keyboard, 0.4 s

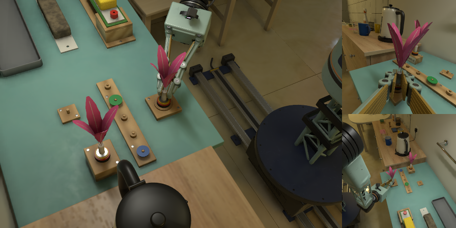R 48 766 636, -28 37 -89, -95 0 30, 12. Base. Camera 829, 6 81 58, 100 -8 0

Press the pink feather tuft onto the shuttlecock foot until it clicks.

> r7 w1 z21
